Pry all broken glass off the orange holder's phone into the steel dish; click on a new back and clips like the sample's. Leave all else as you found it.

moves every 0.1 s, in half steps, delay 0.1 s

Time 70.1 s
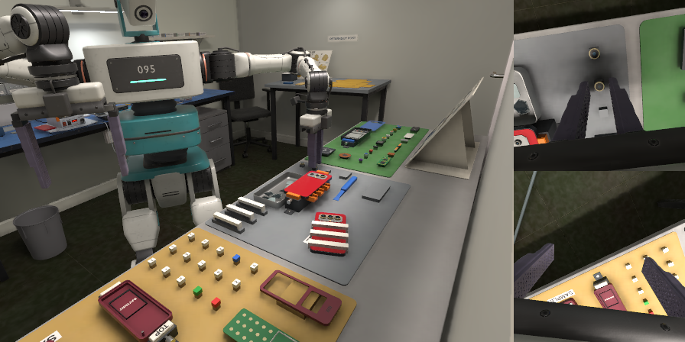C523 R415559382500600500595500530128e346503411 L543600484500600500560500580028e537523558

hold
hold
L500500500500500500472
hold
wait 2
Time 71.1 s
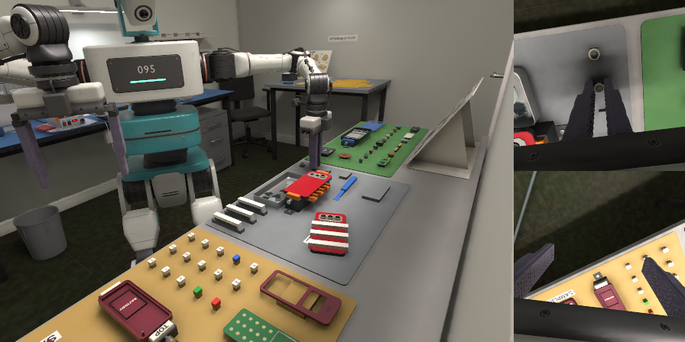C523 R415559382500600500595500530128e346503411 L543601484500600500560500580014e537523558

L500472498
L498458492
L498448480
L495458452
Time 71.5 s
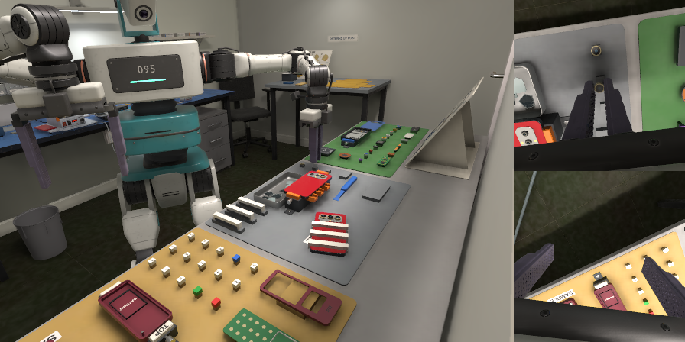C523 R415559382500600500595500530128e346503411 L543594483500600500560500580014e537523558

L492476426
L487490407
L488496400
L488500402
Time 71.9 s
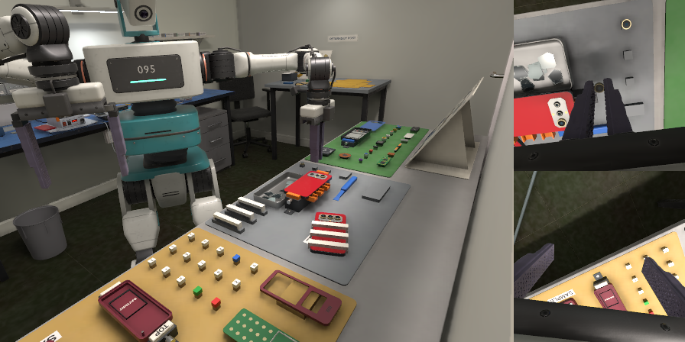C523 R415559382500600500595500530128e346503411 L541589466500600501560499580014e543521543

L488502410e510488416
L491504434e503488440
L495504460
L498504482
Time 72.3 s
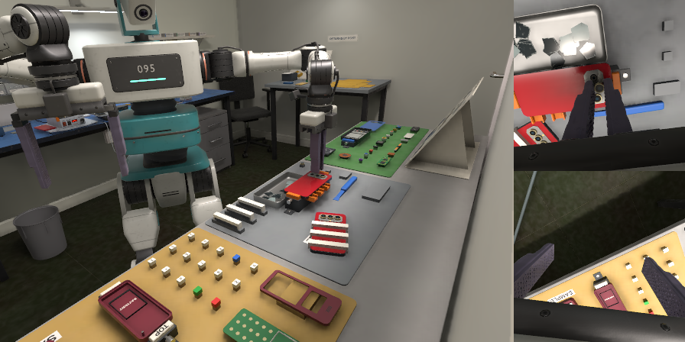C523 R415559382500600500595500530128e346502411 L539589449500600501560499580014e546519524

hold
hold
hold
L500504502
L501508504
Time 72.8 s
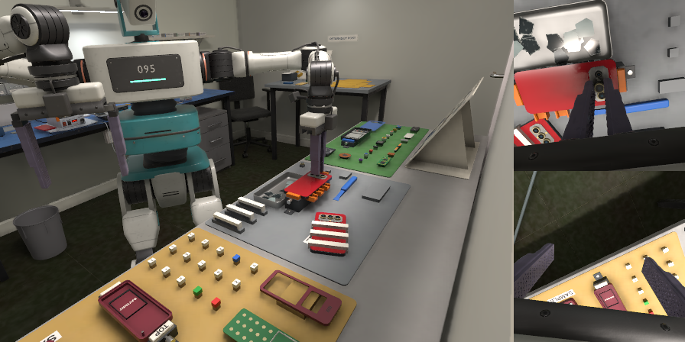C523 R415559382500600500595500530128e346502411 L538590448500600500560500580014e546519522

L500510502
L500510500500500500511
L500508500
hold
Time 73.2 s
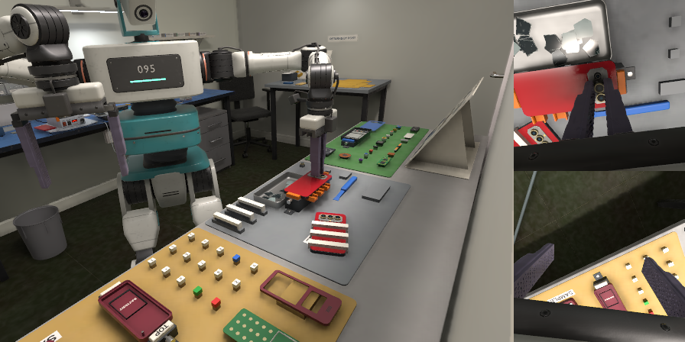C523 R415559382500600500595500530128e346502411 L538592448500600500560500580014e546519522

hold
L500498500
L500494500
L500490500
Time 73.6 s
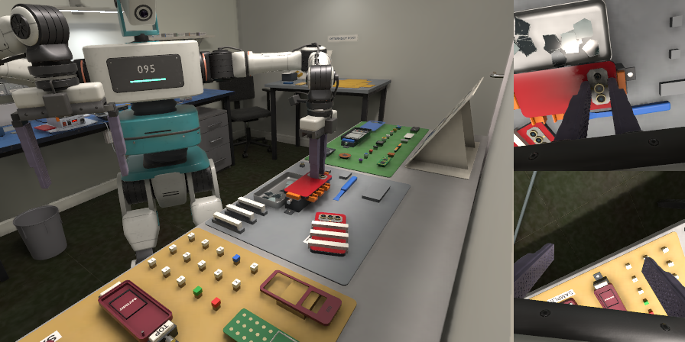C523 R415559382500600500595500530128e346502411 L539592448500600500560500580025e546519522

L500492500
hold
hold
L500500500500500500482
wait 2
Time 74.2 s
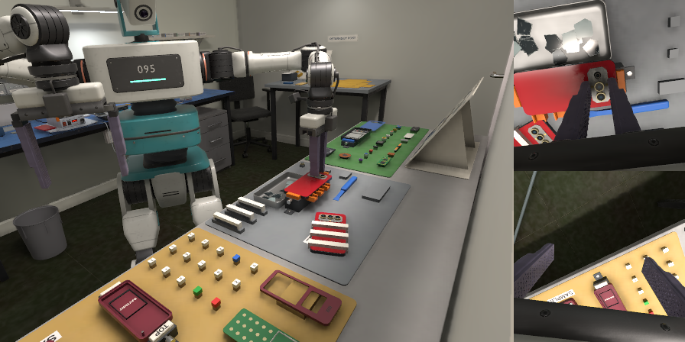C523 R415559382500600500595500530128e346502411 L538590448500600500560500580025e546519522

hold
hold
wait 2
L500508500
L500514500
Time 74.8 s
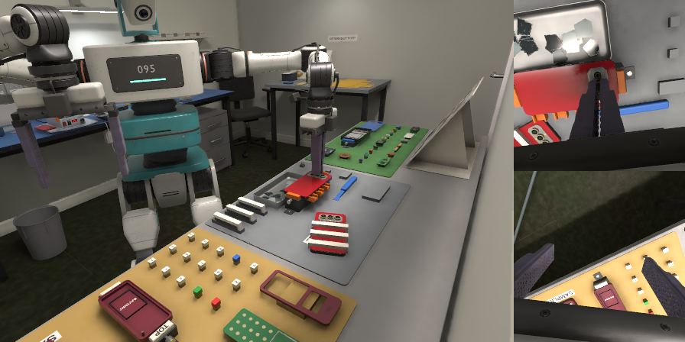C523 R415559382500600500595500530128e346502411 L538591448500600500560500580004e546519522

L500520500
L500530500
L500536500
L500542500
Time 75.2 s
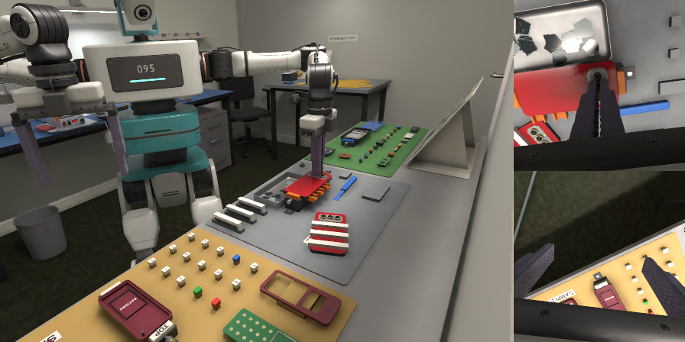C523 R414559382500600500595500530128e346502411 L539591448501600499560500580004e546519523

L500544500
hold
hold
L500530500
L500514500
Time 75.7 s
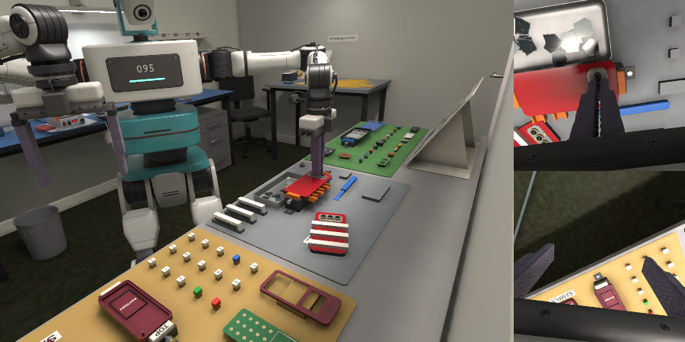C523 R414559382500600500595500530128e346503411 L539591448501600499560500580004e546519522

L500500502
L499488506498500502524
L495484526
L493490551
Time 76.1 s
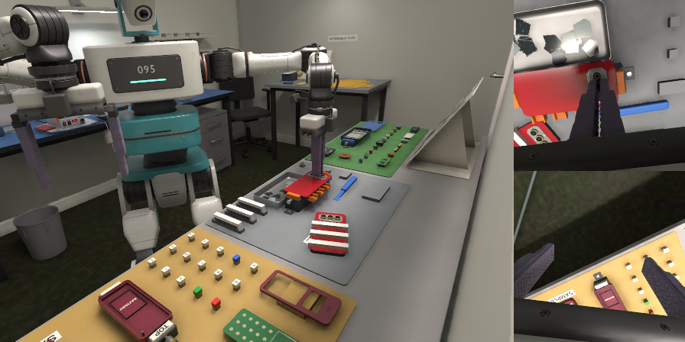C523 R415559382500600500595500530128e346503411 L538590449500600500560500580004e546519525

L491498578
L489500597
L489502605
L489510605502500500500e465514602
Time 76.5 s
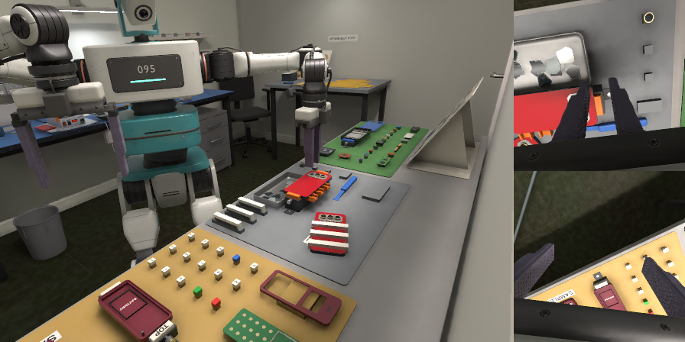C523 R415559382500600500595500530128e346502411 L537589464500600499560501580028e544520540

L487522599e458518597
L489528589
L492526563
L494522538
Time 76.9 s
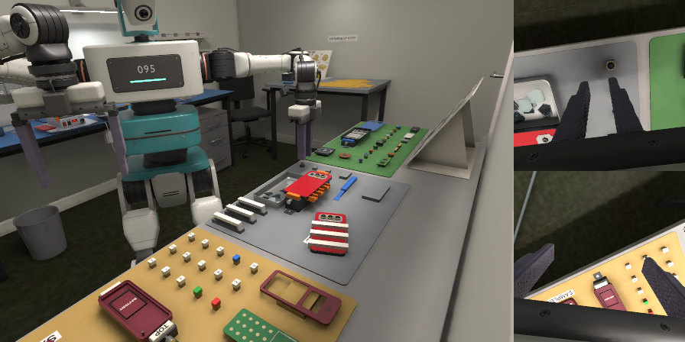C523 R415559382500600500595500530128e346502411 L534593486500600499560500580028e535524561

L497512515
hold
hold
L502512502
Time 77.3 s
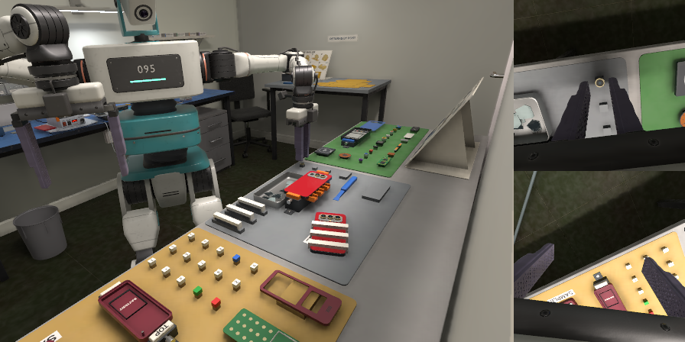C523 R415559382500600500595500530128e346502411 L533596491500600500560500580028e532524566

L500522502
L500524500
L500520500
L500512500
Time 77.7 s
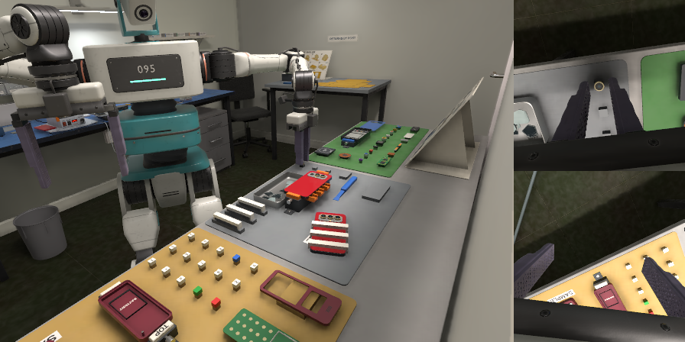C523 R415559382500600500595500530128e346502411 L533600491500600500560500580028e532523566

L500504500
hold
L500500500500500500472
hold
hold
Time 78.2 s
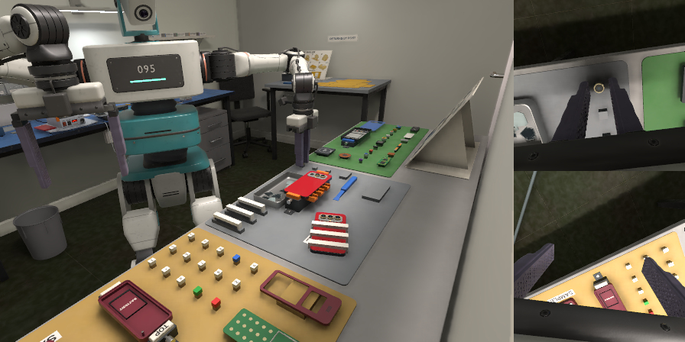C523 R415559382500600500595500530128e346502411 L533601491500600500560500580027e532523565

hold
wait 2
L500498500
L500488500
L500476500
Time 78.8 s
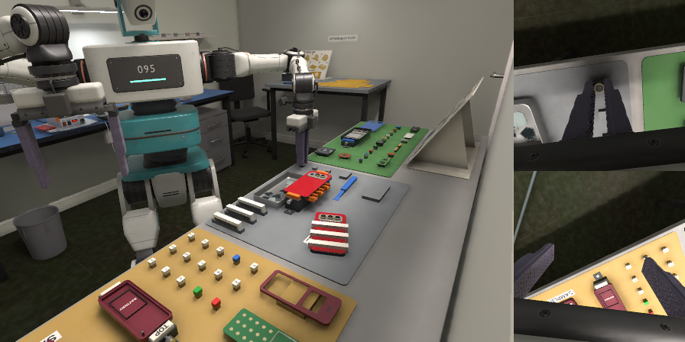C523 R415559382500600500595500530128e346502411 L533601491500600500560500580014e532523565

L501462496
L501452487e507508486
L500458465
L501470440
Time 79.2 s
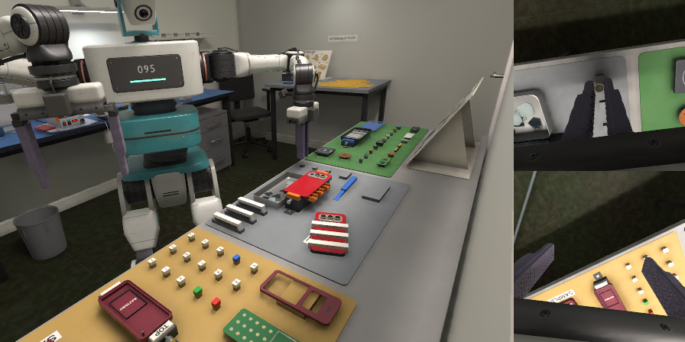C523 R415559382500600500595500530128e346503411 L533593490500600500560500580014e533524565

L503484421
L504496409
L503502405
L504500407
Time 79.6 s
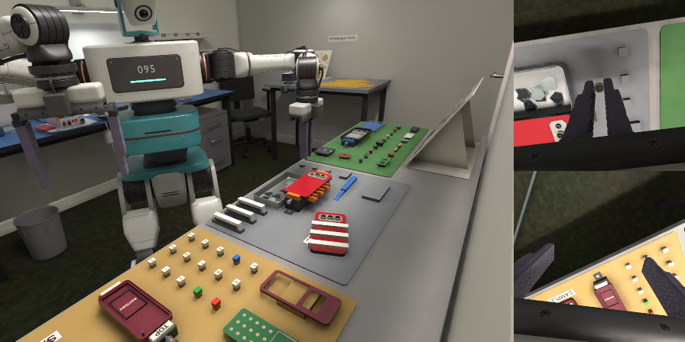C523 R415559382500600500595500530128e346502411 L534589474500600501560499580014e541522548

L503500411
L503500421
L504502444
L503504467
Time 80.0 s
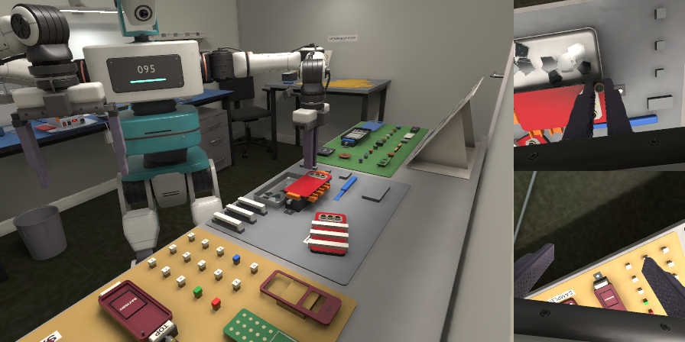C523 R415559382500600500595500530128e346502411 L535589453500600501560500580014e546520526

L501504485e499494488
Le498492500
hold
hold
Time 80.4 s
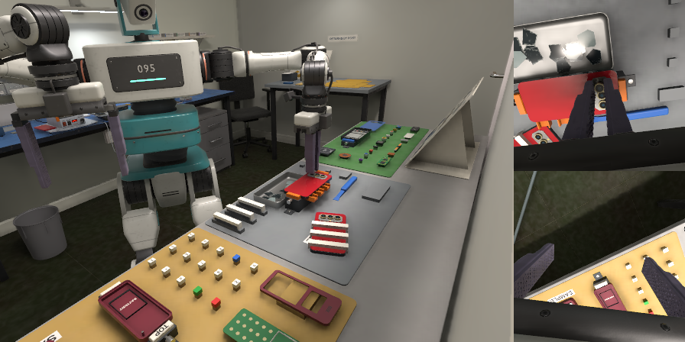C523 R415559382500600500595500530128e346503411 L535590450500600500560500580014e546519524

L500504502
L501510504
L502512502
L500510500500500500511
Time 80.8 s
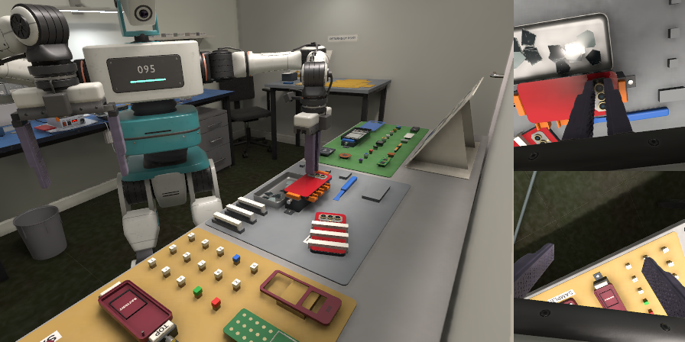C523 R415559382500600500595500530128e346503411 L535591450500600500560500580014e546519525

L500506500
hold
hold
hold
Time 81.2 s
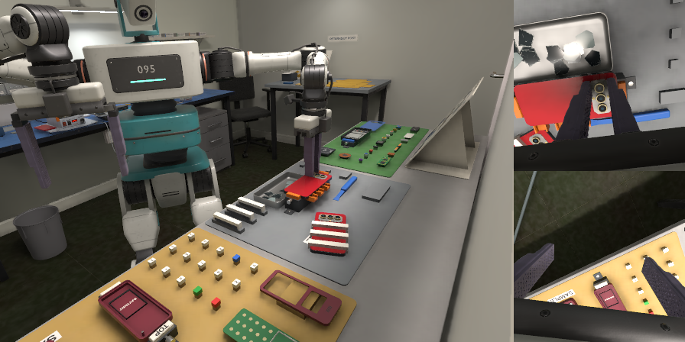C523 R415559382500600500595500530128e346503411 L535592451500600500560500580025e546519525

L500494500
L500488500500500500481
hold
hold
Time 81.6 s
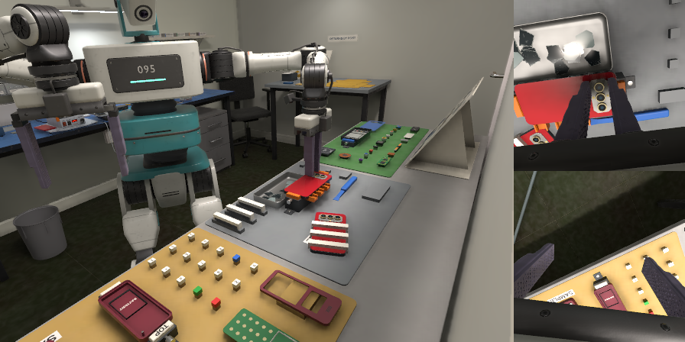C523 R415559382500600500595500530128e346503411 L535591451500600500560500580025e546519525

L500500500
hold
L500506500
L500514500
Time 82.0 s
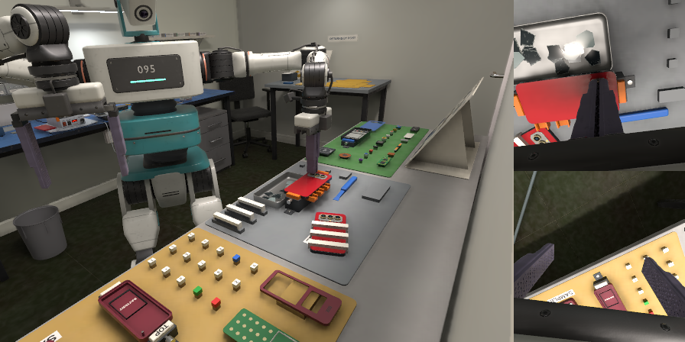C523 R415559382500600500595500530128e346503411 L535590451500600500560500580002e546519525

L500520500
L500530500
L500534500
L500540500
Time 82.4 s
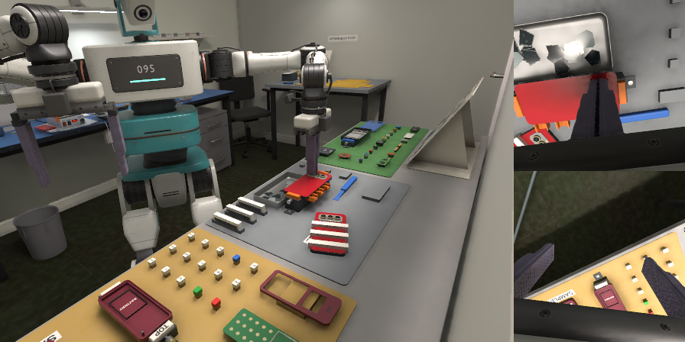C523 R415559382500600500595500530128e346502411 L535591451501600499559500580002e546519525

L500542502
hold
hold
L500528500
L500516500
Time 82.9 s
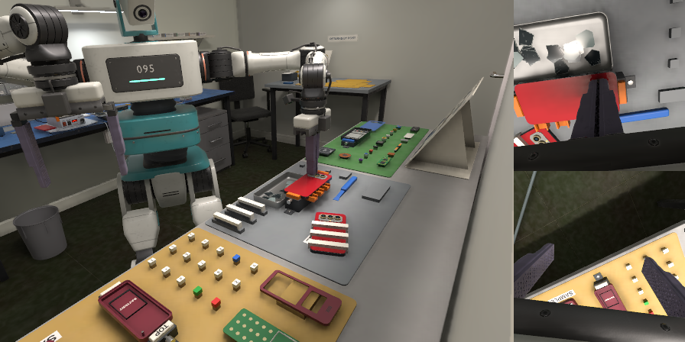C523 R414559382500600500595500530128e346503411 L535591451501600499559500580002e546519525

L500502500
L495490497500500502525
L478486486
L460488476
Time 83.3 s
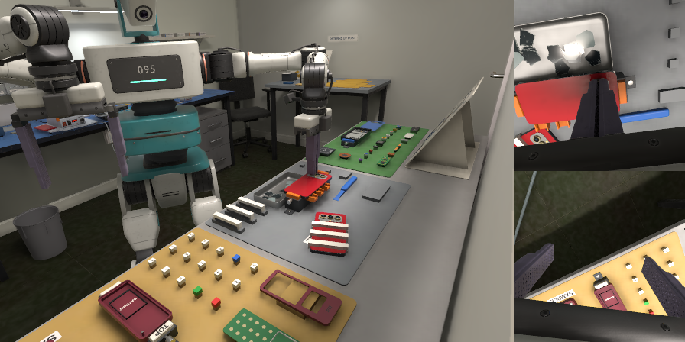C523 R415559382500600500595500530128e346503411 L534590450500600500559500580002e546519523

L440496462
L423500450
L414500445498502500500e491490424
L414500444e484486418
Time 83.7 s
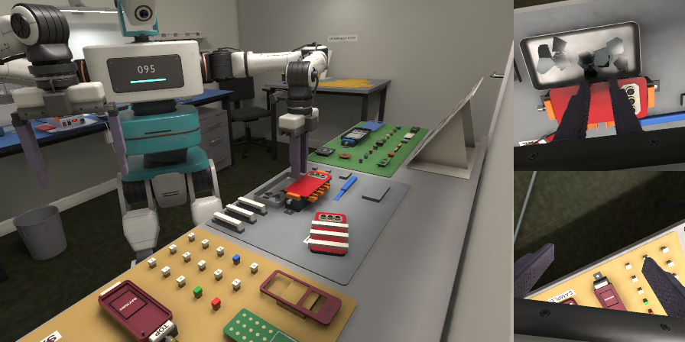C523 R415559382500600500595500530128e346502411 L523589442500600500559500580027e545518514

L414500444
L414502445500500500500
L419506449
L428516453
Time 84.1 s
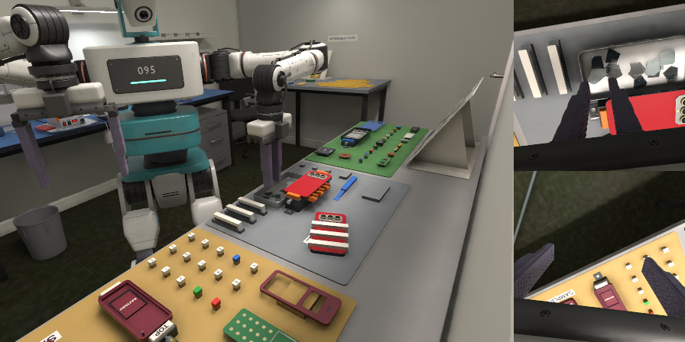C523 R415559382500600500595500530128e346503411 L503589430500600500560500580027e541516495

L447518467
L469518480
L486510491
hold
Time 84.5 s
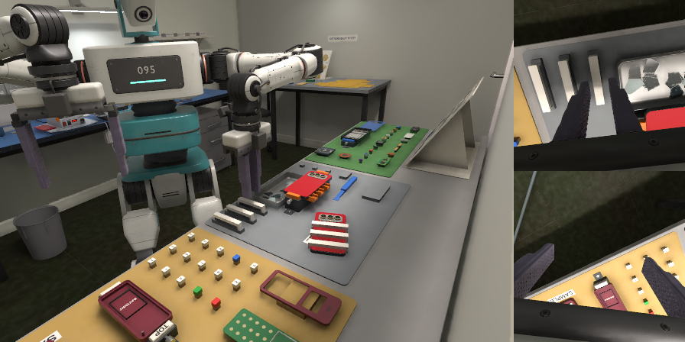C523 R415559382500600500595500530128e346503411 L491593422500600500560499580027e535518483

L500500500
hold
L502502500
L502512502
L502522502
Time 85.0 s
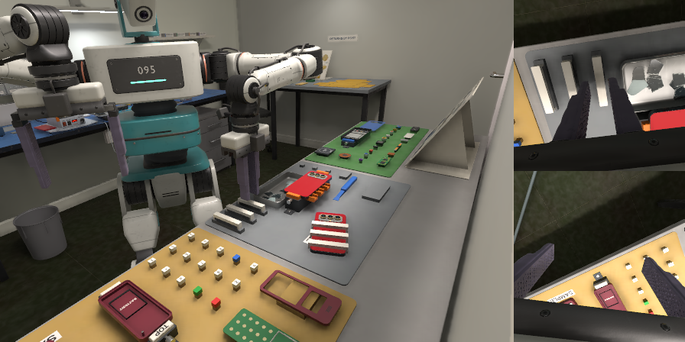C523 R415559382500600500595500530128e346503411 L491593422500600500560500580027e535518483

L502526502
L500524500e500504498
L500514500e500500500
Le500500500
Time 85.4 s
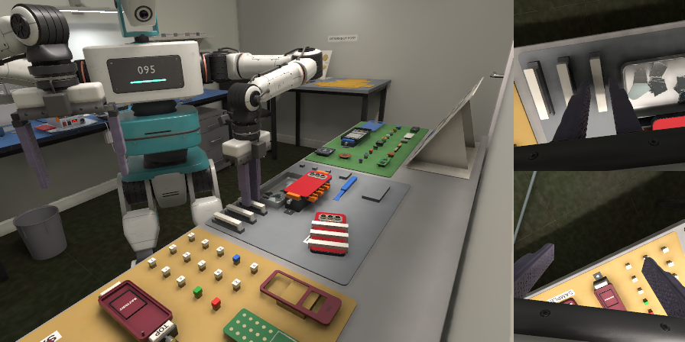C523 R415559382500600500595500530128e346502411 L491598422500600500560500580027e535520483

hold
L500498500500500500473
hold
hold
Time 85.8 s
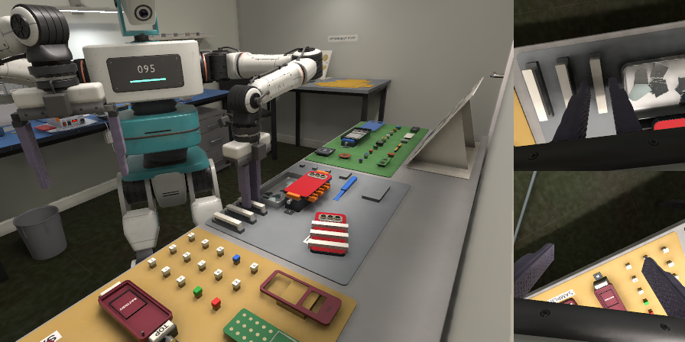C523 R415559382500600500595500530128e346502411 L492599423500600500560500580027e535520483

hold
hold
hold
L500498500
L500488500
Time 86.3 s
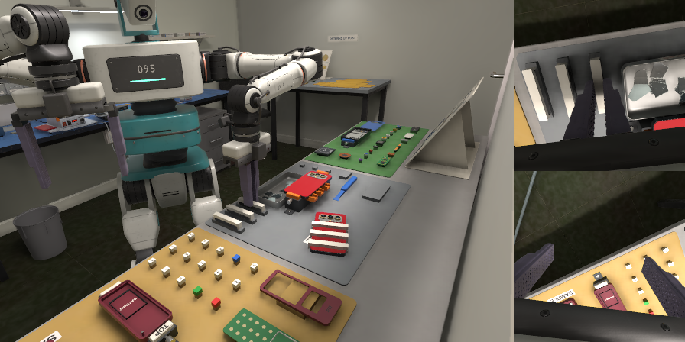C523 R415559382500600500595500530128e346502411 L492598423500600500560500580012e535520483

L500474500
L507456503
L516446507
L539454518
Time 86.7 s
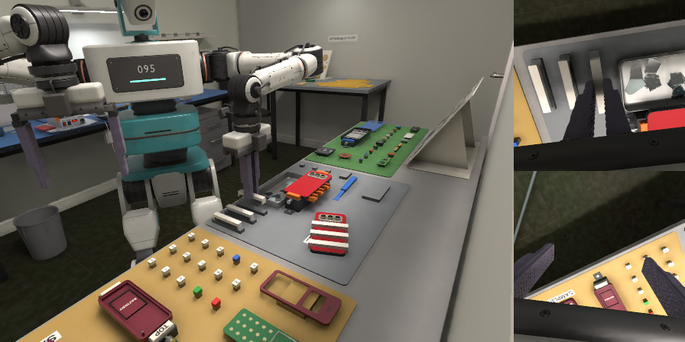C523 R415559382500600500595500530128e346502411 L493590423500600500560500580012e536517485

L564470529e527488555
L582484535e530494569
L591496539e526498570
L593500541
